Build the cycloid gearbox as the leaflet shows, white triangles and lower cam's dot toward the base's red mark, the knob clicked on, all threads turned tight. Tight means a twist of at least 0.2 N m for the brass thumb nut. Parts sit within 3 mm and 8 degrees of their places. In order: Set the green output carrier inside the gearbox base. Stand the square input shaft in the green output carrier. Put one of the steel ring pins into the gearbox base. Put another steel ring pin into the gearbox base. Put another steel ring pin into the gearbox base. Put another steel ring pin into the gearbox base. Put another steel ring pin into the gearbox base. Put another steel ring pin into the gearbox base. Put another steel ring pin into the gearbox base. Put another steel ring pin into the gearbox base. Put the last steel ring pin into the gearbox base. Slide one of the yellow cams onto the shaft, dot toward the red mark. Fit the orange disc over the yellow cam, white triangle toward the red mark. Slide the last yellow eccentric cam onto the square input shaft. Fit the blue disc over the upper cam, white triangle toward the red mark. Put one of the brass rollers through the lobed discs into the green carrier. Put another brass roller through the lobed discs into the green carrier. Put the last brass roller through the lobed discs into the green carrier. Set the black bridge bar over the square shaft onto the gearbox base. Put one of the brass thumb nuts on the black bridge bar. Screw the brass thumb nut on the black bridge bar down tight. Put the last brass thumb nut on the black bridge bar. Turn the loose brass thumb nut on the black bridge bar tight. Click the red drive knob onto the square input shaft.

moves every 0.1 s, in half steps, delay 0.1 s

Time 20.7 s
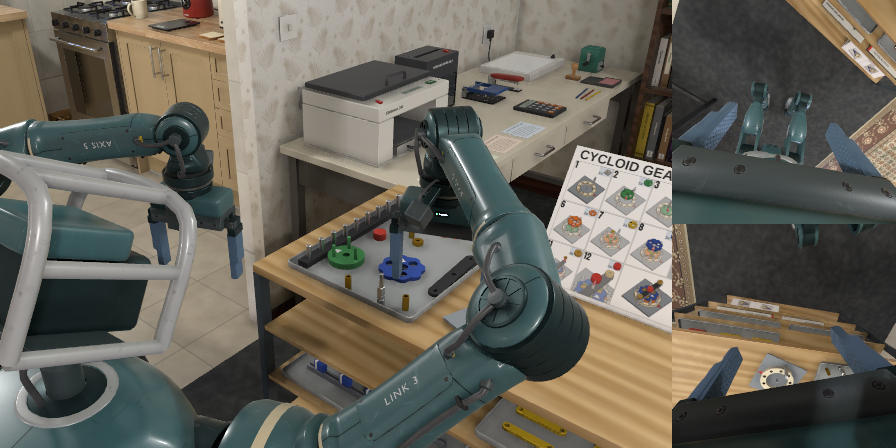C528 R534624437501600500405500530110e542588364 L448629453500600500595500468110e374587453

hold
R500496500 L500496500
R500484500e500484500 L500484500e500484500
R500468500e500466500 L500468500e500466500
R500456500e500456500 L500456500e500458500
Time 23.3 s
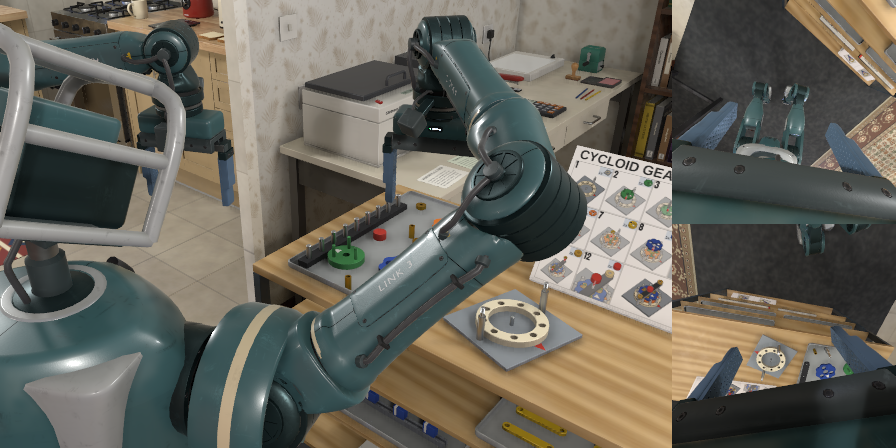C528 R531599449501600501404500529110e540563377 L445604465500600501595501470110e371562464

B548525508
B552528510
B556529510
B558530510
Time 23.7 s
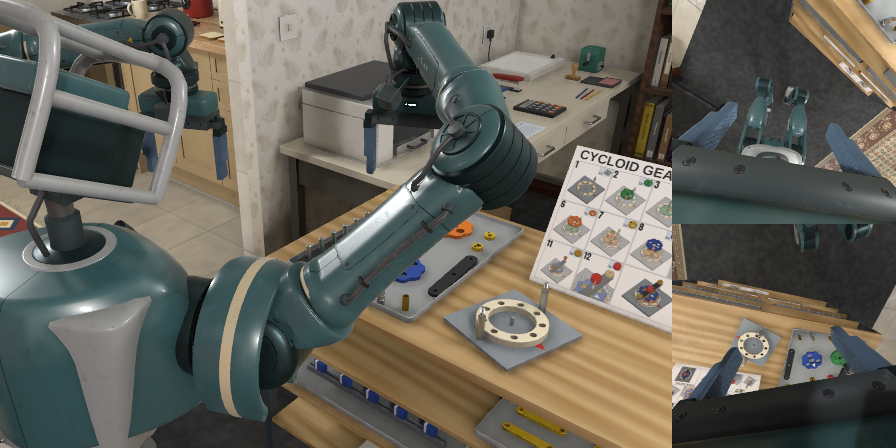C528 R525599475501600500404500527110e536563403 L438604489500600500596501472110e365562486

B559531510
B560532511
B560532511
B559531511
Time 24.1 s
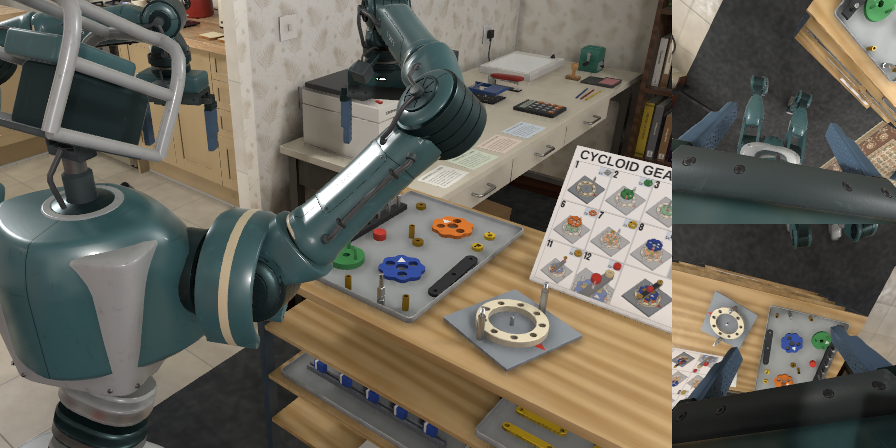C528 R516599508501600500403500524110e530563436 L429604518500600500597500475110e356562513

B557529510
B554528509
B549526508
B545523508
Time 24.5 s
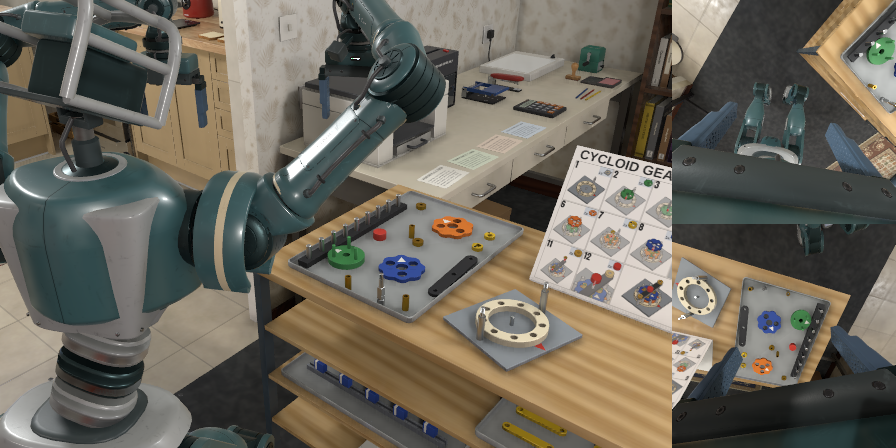C528 R506600543501600500402501520110e521563474 L418604550500600500598500478110e344562545

B539520507
B533517506
B526514505
B519510504
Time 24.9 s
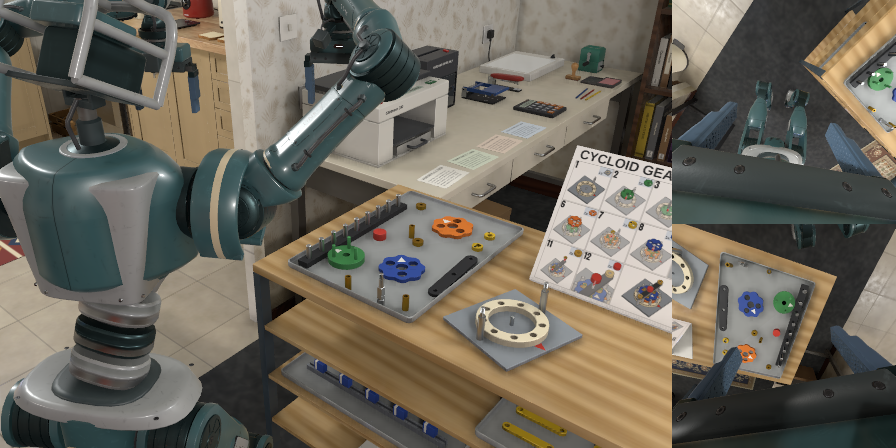C528 R500600561501600500402501518110e517563490 L412604567500600500598500480110e339562557

B512506502
hold
hold
hold
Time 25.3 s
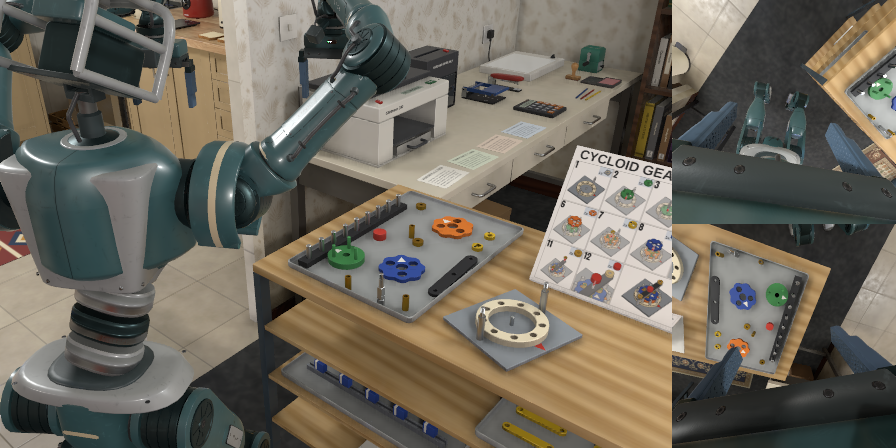C528 R498600568501600500402501518110e515563497 L410604573500600500598500481110e337562563

hold
hold
hold
hold
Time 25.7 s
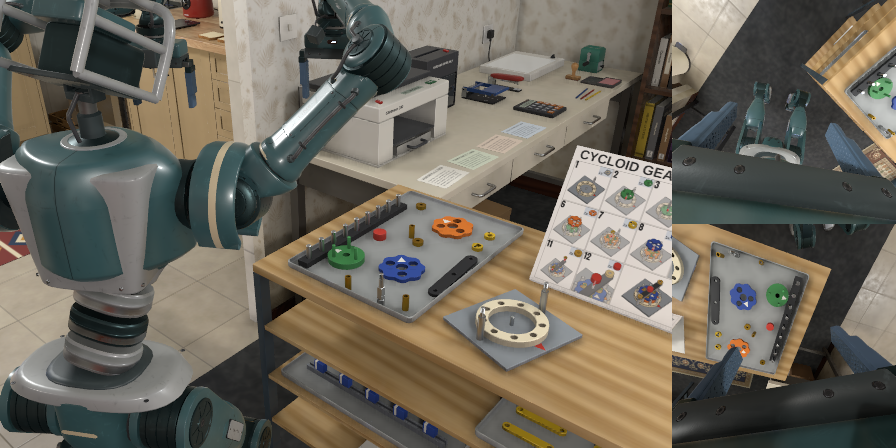C528 R498599568501600500402500518110e515563497 L410604573500600500598500481110e337562563

R500522498
R502548494
R506578490500502502500
R508600488
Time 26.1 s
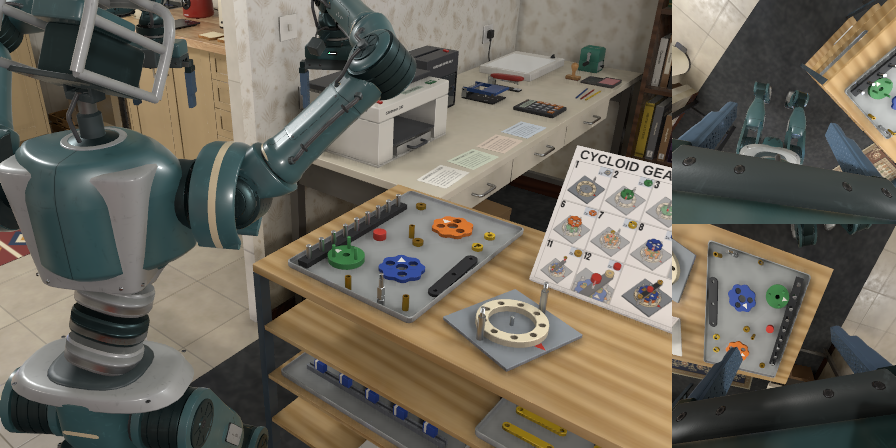C528 R498610566500600500402500518110e519567495 L410604573500600500598500481110e337562563

R508616486500502500500
R508622486500504500466
R508622486
R508624486500502500500
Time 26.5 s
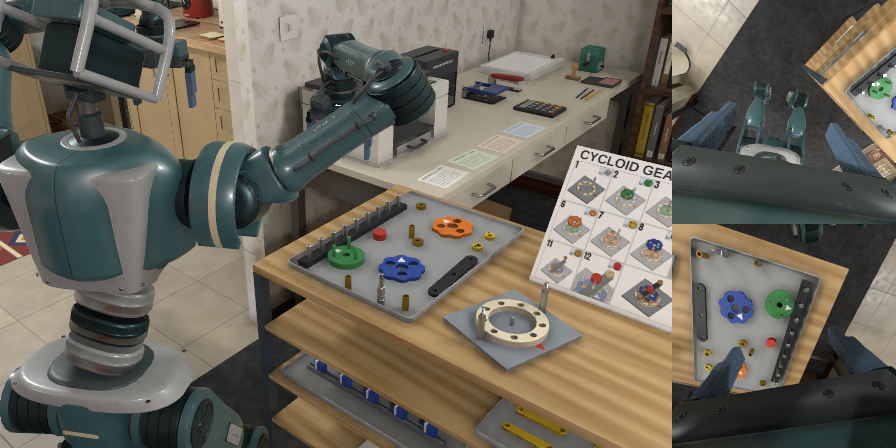C528 R500633564500600500402500521100e525574493 L410604573500600500598500481110e337562563

R508624486500502500500
R506620486500502500500
R506612486500502500500
R506598488500502500500
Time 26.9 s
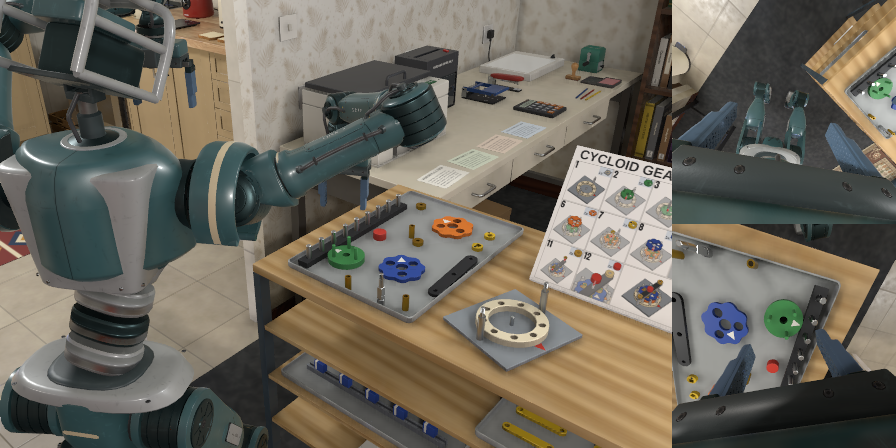C528 R502660561500600500402500522076e530584494 L410604573500600500598500481110e337562563

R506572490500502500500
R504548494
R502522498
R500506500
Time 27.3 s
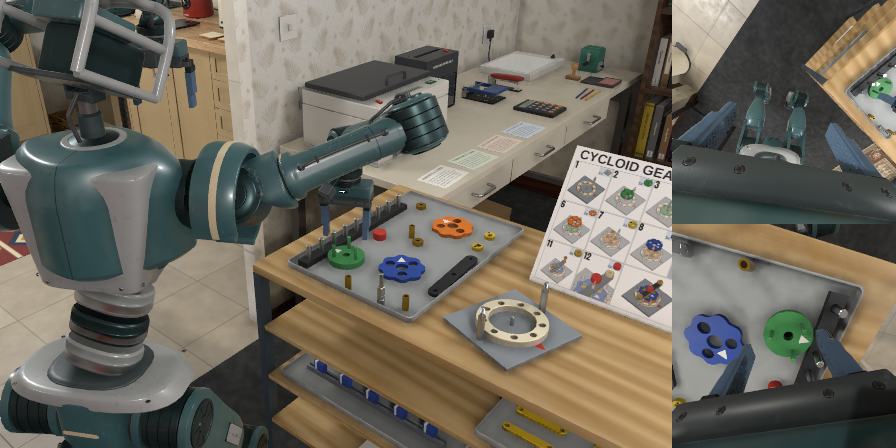C528 R503675559500600500403500523076e531589497 L410604573500600500598500481110e337562563

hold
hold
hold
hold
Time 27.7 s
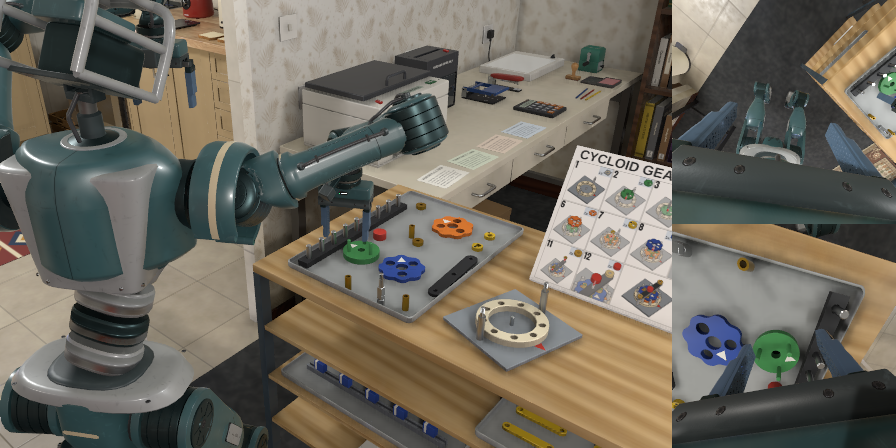C528 R503675559500600500403500523076e531589497 L410604573500600500598500481110e337562563

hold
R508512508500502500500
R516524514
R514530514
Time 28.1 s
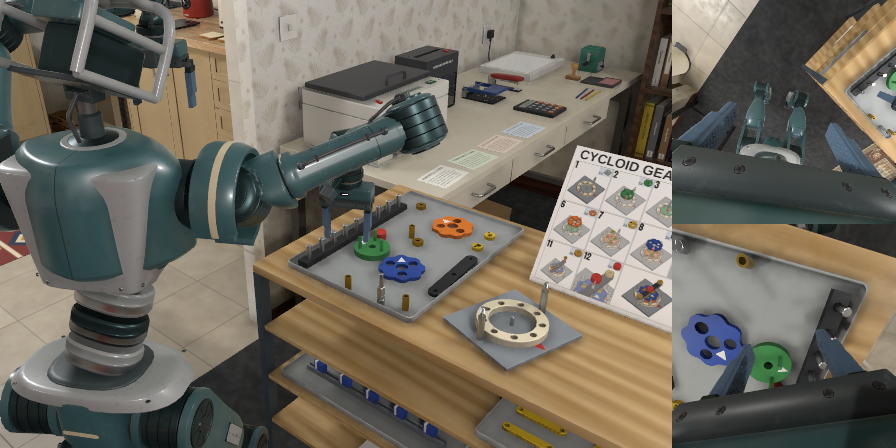C528 R504678561500600500403500524076e531589499 L410604573500600500598500481110e337562563

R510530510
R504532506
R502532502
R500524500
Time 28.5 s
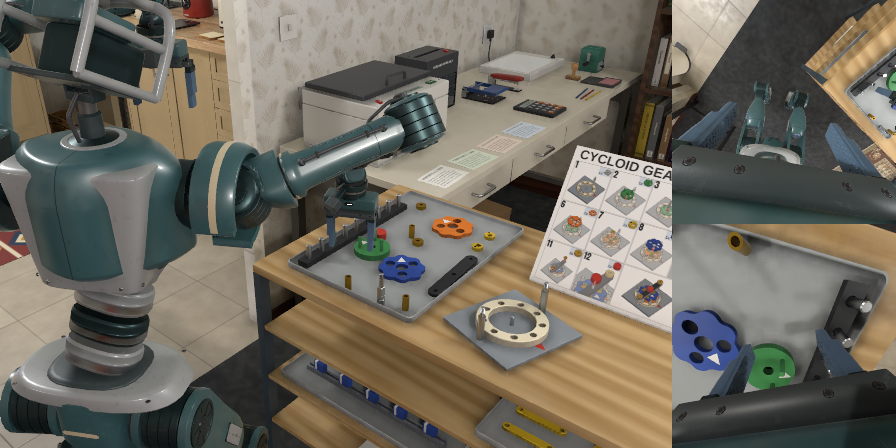C528 R506685563500600500403500524076e531591504 L410604573500600500598500481110e337562563

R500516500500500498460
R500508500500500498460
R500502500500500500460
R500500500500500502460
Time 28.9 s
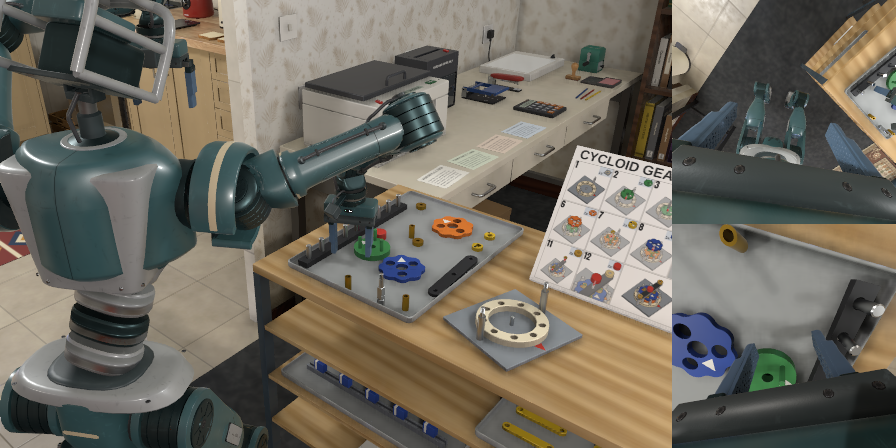C528 R506687563500600500403501524058e531591505 L410604573500600500598500481110e337562563

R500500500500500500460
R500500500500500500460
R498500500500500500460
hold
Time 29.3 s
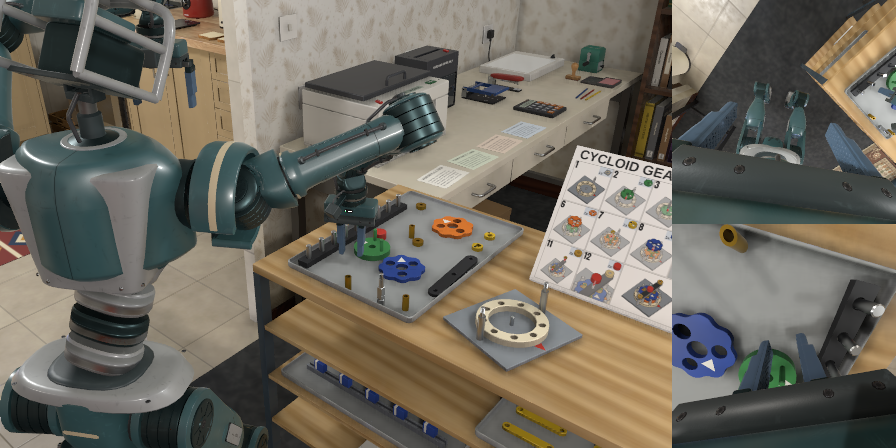C528 R506687563500600500403500524022e531591505 L410604573500600500598500481110e337562563

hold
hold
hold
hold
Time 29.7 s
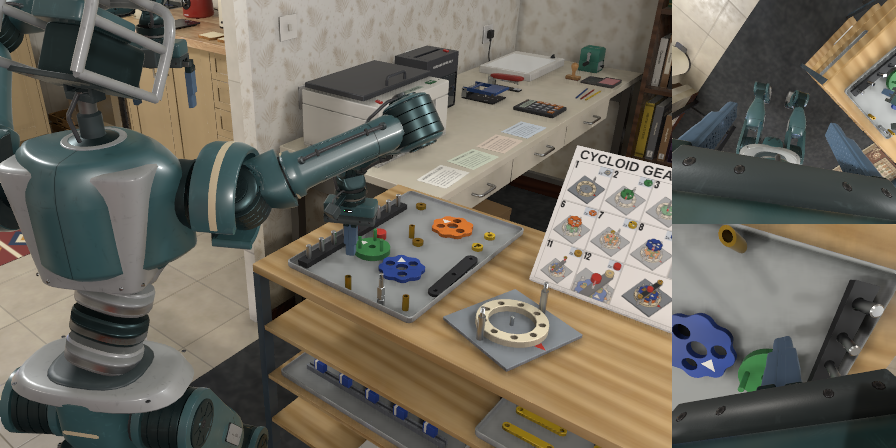C528 R505687563500600500403500524000e531591505 L410604573500600500598500481110e337562563

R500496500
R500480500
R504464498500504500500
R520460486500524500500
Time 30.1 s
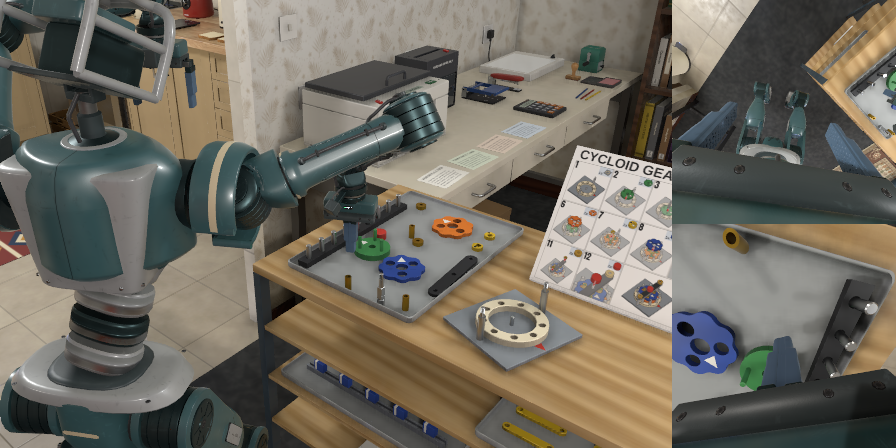C528 R506684563500600500403500524000e531591504 L410604573500600500598500481110e337562563

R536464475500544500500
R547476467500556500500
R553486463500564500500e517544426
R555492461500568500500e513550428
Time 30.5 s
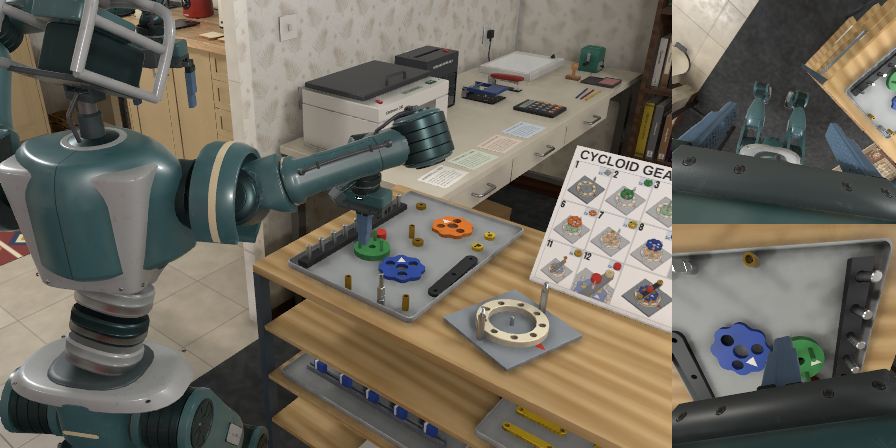C528 R516677556500600501421499562000e534596487 L410604573500600500598500481110e337562563

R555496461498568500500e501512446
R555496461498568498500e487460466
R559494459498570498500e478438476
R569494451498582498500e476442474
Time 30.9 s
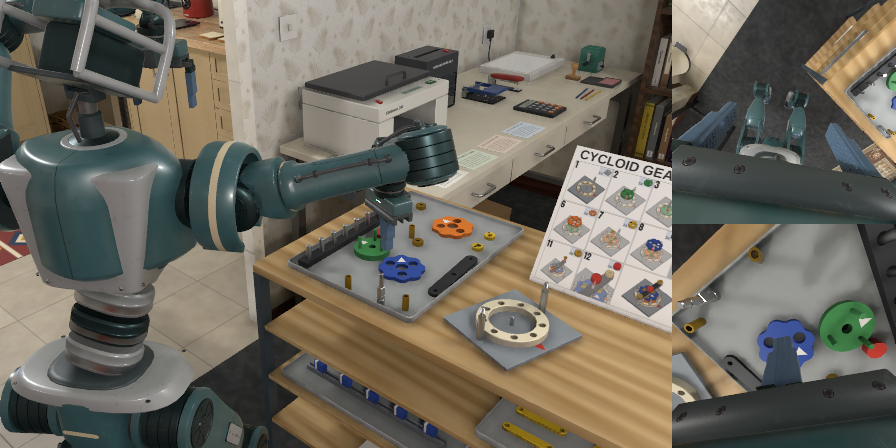C528 R528676547500600500464500593000e532591478 L410604573500600500598500481110e337562563

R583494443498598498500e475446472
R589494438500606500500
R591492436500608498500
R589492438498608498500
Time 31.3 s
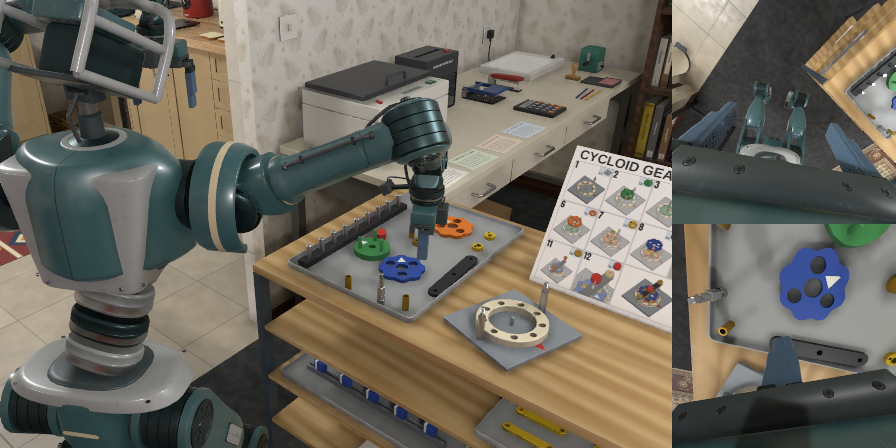C528 R547674533500600500541500591000e527581472 L410604573500600500598500481110e337562563

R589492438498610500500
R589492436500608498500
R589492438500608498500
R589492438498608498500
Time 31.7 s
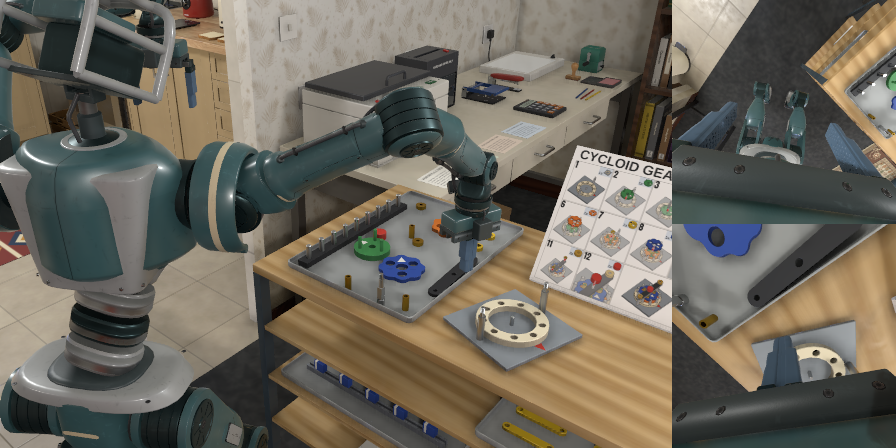C528 R567672519500600501596500529000e525579471 L410604573500600500598500481110e337562563

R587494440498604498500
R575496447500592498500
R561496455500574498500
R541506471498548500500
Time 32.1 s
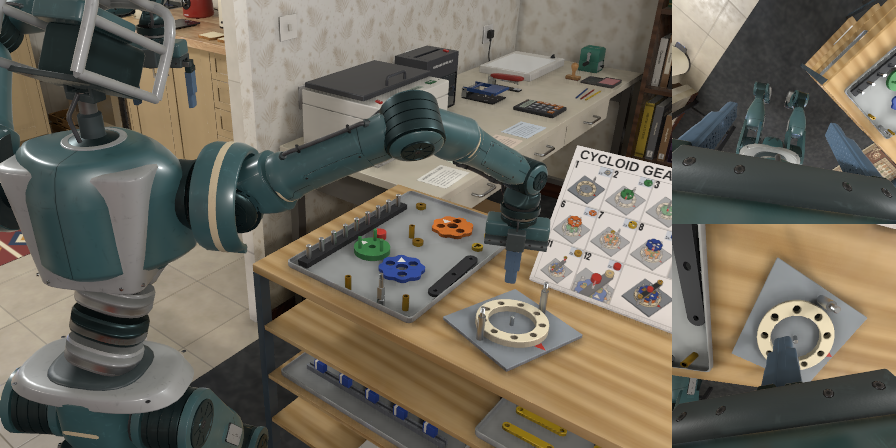C528 R584671507500600501591500459000e527582473 L410604573500600500598500481110e337562563

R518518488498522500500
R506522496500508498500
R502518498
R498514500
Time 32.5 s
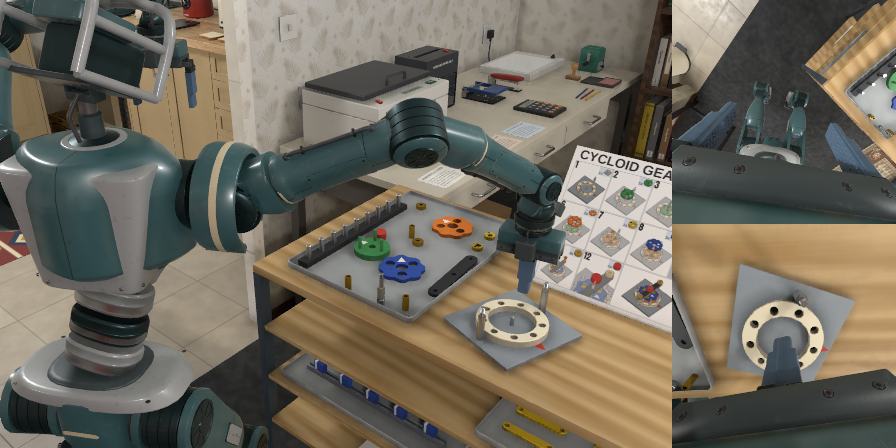C528 R587675506500600500586500449000e529584473 L410604573500600500598500481110e337562563

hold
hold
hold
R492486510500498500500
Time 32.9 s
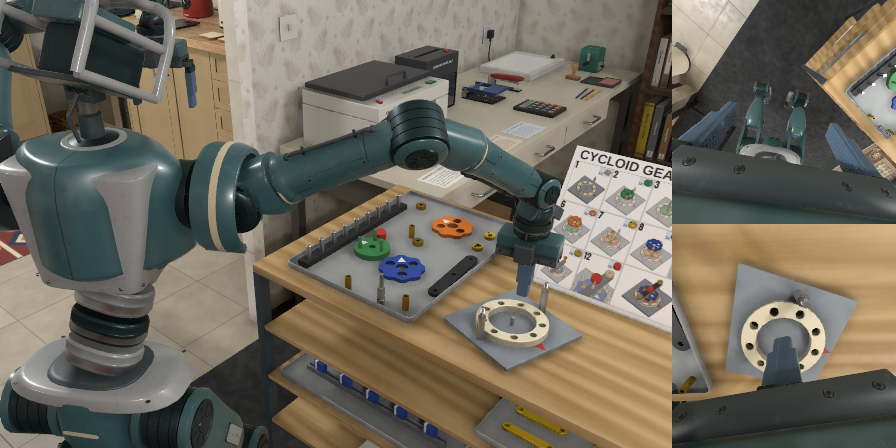C528 R586676506500600500586500450000e529585474 L410604573500600500598500481110e337562563

R478474522500496500540
R453474543500496500540
R433484563500494502540e482460522
R421492575500492502540
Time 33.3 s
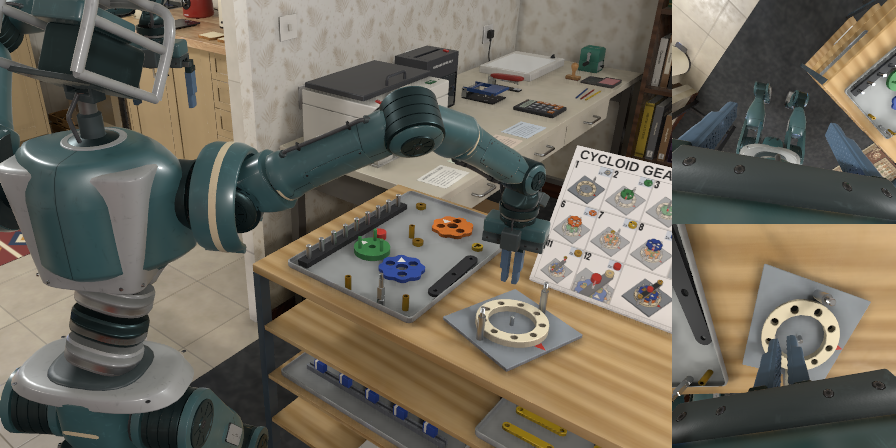C528 R577671515500600500588500453018e526578476 L410604573500600500598501481110e337562563

R417496581500492500540
R415498580500492500540
R413500580500492500540
R413500580502492502500
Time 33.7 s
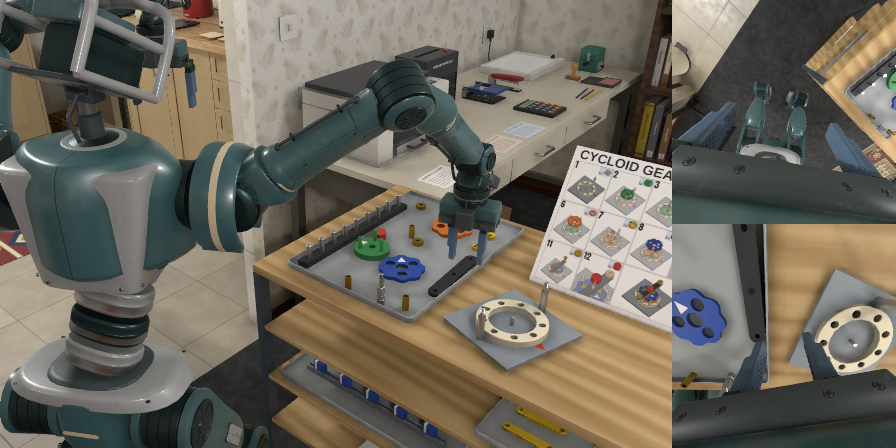C528 R558671533501600499591499459054e522571484 L410604573500600500598501481110e337562563

R415500580502492502500
R415498580500492500500
R413498582500490500500
R413500582502490502500e493500554
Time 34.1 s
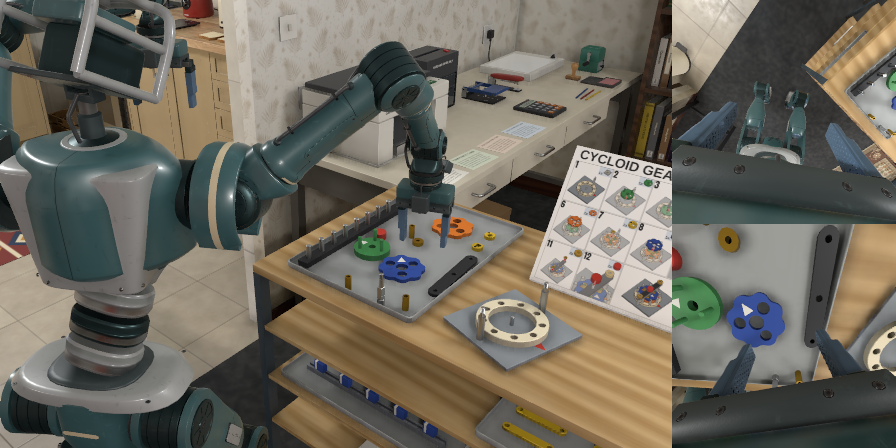C528 R541671548501600499593499464076e520568493 L410604573500600500598501481110e337562563

R415502580502492502500e503514544
R425504573502494500500e507524542
R437508561502494500500e505524542
R455514543e507524532
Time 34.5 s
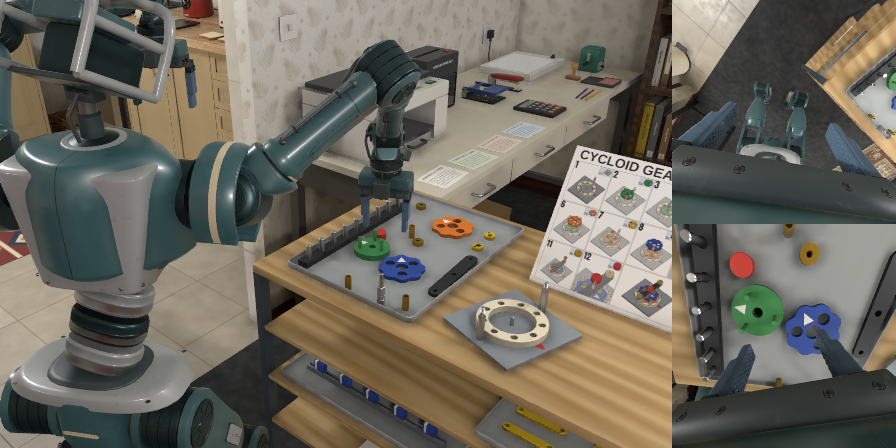C528 R521672567501600500596499470076e520571507 L410604573500600500598501481110e337562563

R476518526500498502500e510524520
R490512512e508516508
Re504506500
R500500500
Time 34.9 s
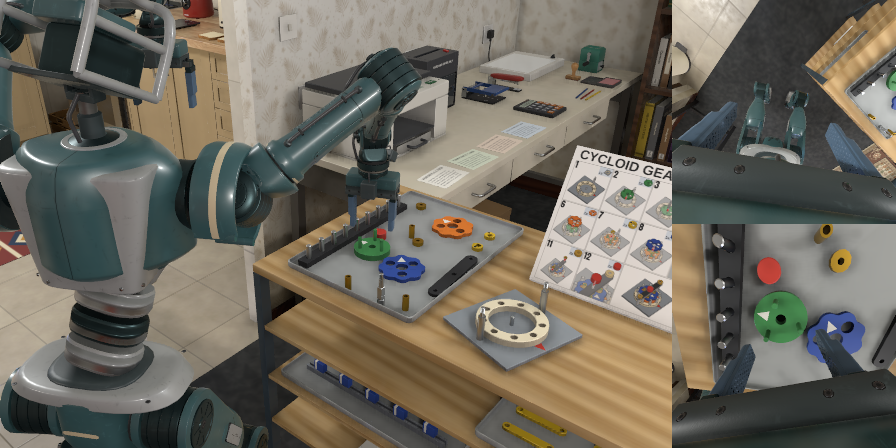C528 R517674570500600499596500471076e521575510 L410604573500600500598500481110e337562563

hold
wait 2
R500514498500498500500
R498530498500496498500
R498536498
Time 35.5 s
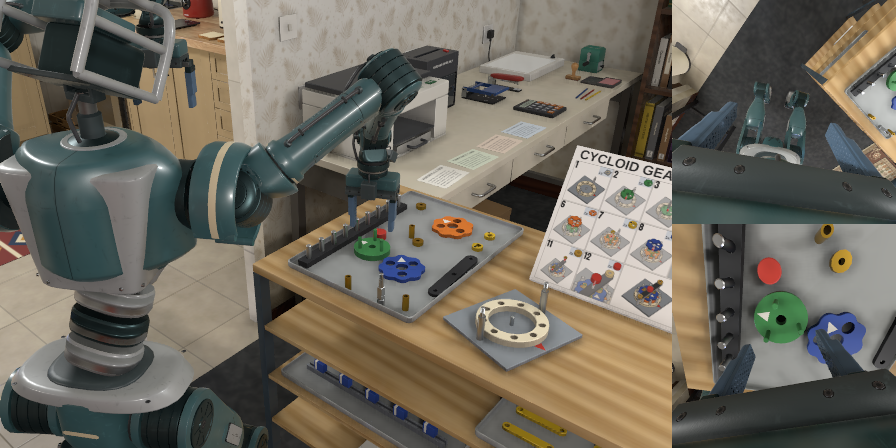C528 R517676570500600500596500472076e521575510 L410604573500600500598500481110e337562563

R498536498502498500500
R500534500
R500530500
R500522500
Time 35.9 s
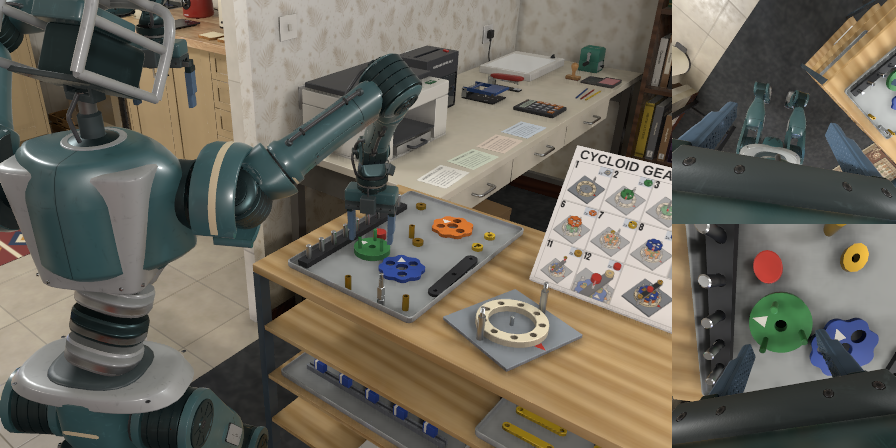C528 R517684570500600500596500474076e522578514 L410604573500600500598500481110e337562563

R500514500500500500460
R500506500500500500460
R500502500500500500460
R500500500500500500460
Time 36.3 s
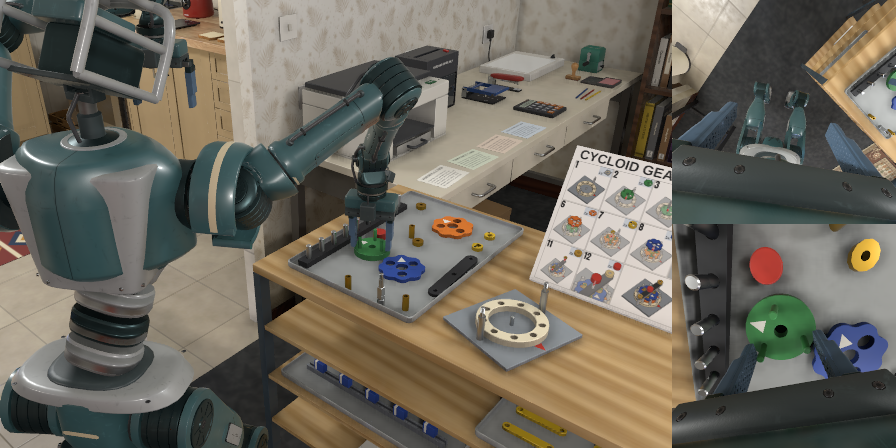C528 R517687570500600500596500474065e522580516 L410604573500600500598500481110e337562563

R500500500500500500460
R500500500500500500490
R500496500500500500490
R500482500500500500490
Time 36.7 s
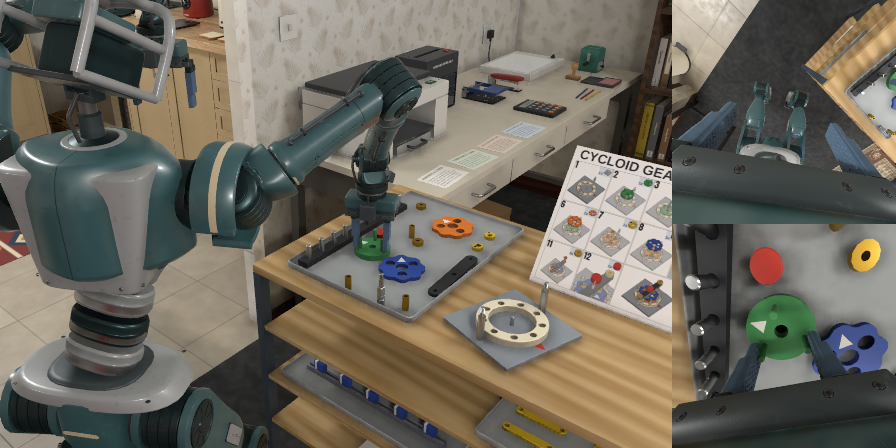C528 R517687570500600500596500474057e522580516 L410604573500600500598500481110e337562563

R504466496500506500500
R516460482500526500500
R533462467500550500500
R553472449498576500500
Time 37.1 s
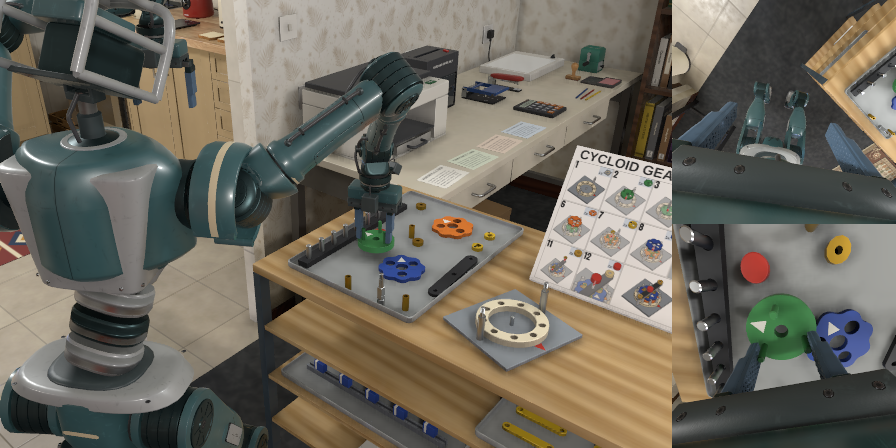C528 R521679566500600501589500455057e522575508 L410604573500600500598500481110e337562563

R567482435498596500500
R571490429500604500500
R573492427500606498500
R575492427498608498500
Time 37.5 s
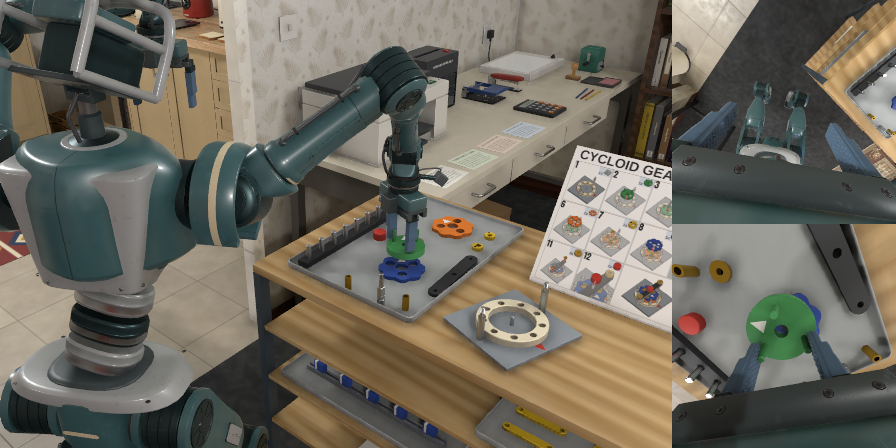C528 R536676551500600501531501405057e521570497 L410604573500600500598500481110e337562563

R575490427498608500500
R575490427498608498500
R573492427498608498500
R573492427498608498500
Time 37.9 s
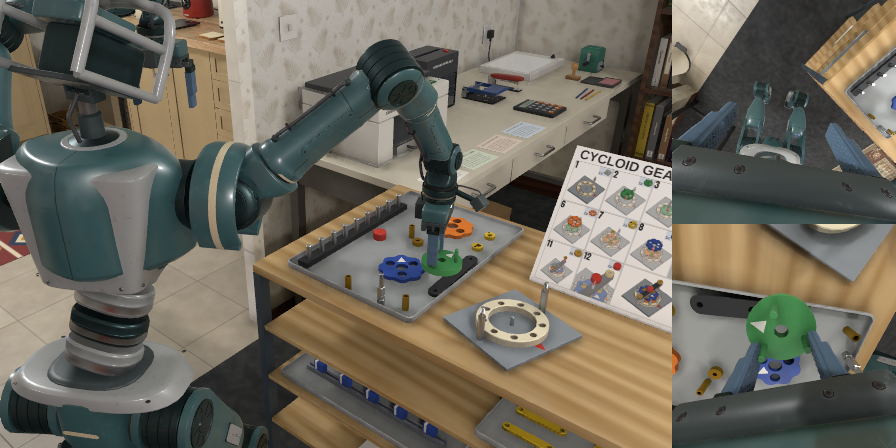C528 R551674536500600500459500409057e520568493 L410604573500600500598500481110e337562563

R575492429500606498500
R573490429500606500500
R573492427498608500500
R571492429498604498500
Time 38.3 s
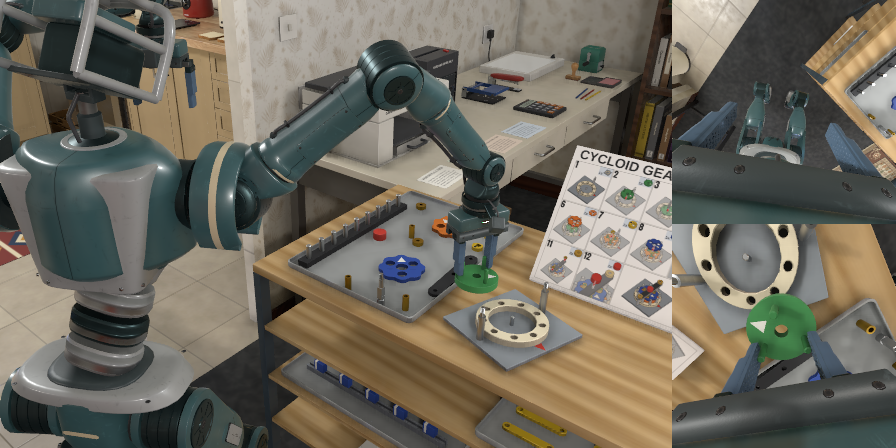C528 R570672518500600500402500480057e520568492 L410604573500600500598500481110e337562563

R567492433500598498500
R557494443500584498500
R545498455498566500500
R526508474498538500500
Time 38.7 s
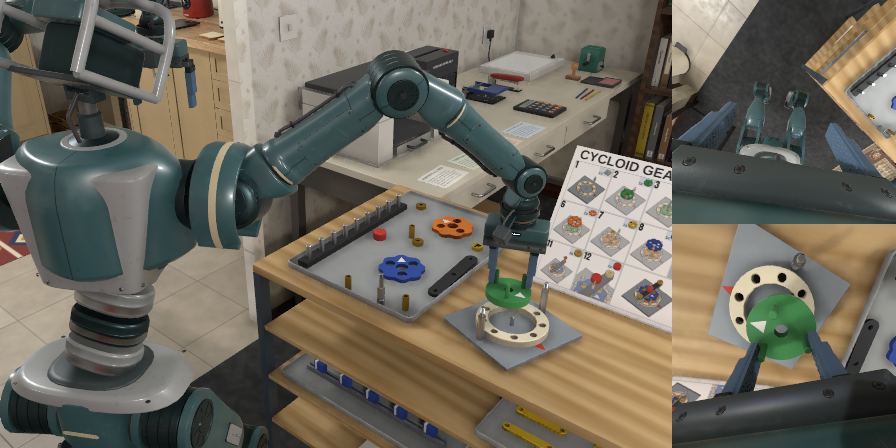C528 R581671507500600500408500539057e522571492 L410604573500600500598500481110e337562563

R510520488500516500500
R502522498
R500518500
hold
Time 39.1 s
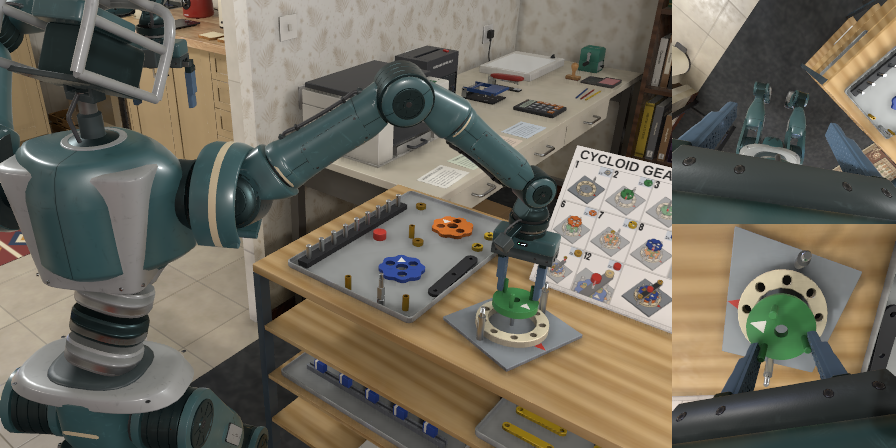C528 R584676504500600500413500550057e525575493 L410604573500600500598500481110e337562563

R500502500
hold
hold
R500516500
R498532502
